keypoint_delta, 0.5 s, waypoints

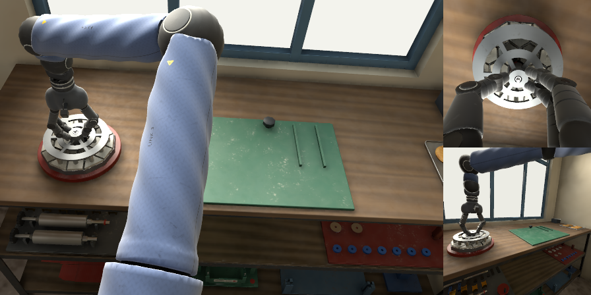R -380 889 836, -1 100 -1, -99 -1 -13, 29, tips 0 -27 176, 15 24 178, -15 25 178. Base. Camera 986, 6 74 67, 100 -7 0

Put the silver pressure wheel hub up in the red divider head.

R516472504520500505481499494t500487500i500514500m500513500 B500500500
